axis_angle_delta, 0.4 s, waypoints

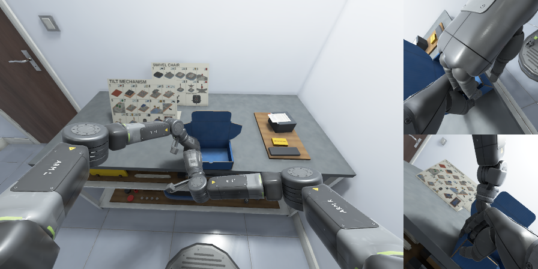R 491 98 841, 56 16 -81, 78 24 58, 27, tips 15 9 125, 21 54 125, 4 48 123, -12 53 120, -27 55 108. L 542 101 796, 7 24 -97, -10 97 23, 4, tips 15 -44 123, 21 -62 124, 4 -64 124, -12 -63 121, -27 -62 109. Base. Head 4 45. Camera 77 6 1440, 70 4 -72, 6 -100 0

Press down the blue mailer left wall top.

right position: -0.5 -0.3 0.2; rotation: -0.05 1.00 0.02 1.9; gripper: 2.4; thumb: -0.1 1.3 -0.1; index: 0.0 1.1 0.0; middle: 0.0 1.6 0.2; ring: 0.0 1.1 0.1; little: -0.2 1.1 0.1
left position: 0.1 0.1 -0.2; rotation: 0.82 -0.41 0.40 0.4; gripper: 0.0; thumb: 0.1 -2.0 -1.0; index: 0.0 0.8 -0.2; middle: 0.0 0.3 -0.1; ring: 0.0 0.2 0.0; little: 0.0 0.0 0.0
base: 0.0 0.0 0.0
